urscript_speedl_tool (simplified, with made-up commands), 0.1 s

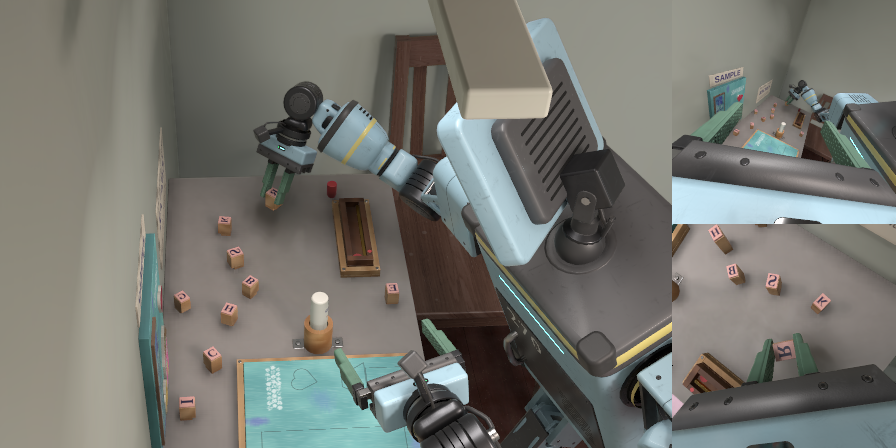R -68 1444 1668, -28 89 -36, -80 0 60, 26. L 107 1021 897, -36 18 92, 92 -8 38, 110. Base. Camera 1550, 3 67 74, 100 -4 0

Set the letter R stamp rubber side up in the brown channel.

right: speedl(in_tool([-0.188, -0.208, -0.097, 0.54, 0.00, -1.03]), a=5)
right: rq_move(215)
left: speedl(in_tool([0.000, 0.000, 0.000, 0.00, 0.00, 0.00]), a=5)
left: rq_move(0)
set_base([0.000, 0.000, 0.00])
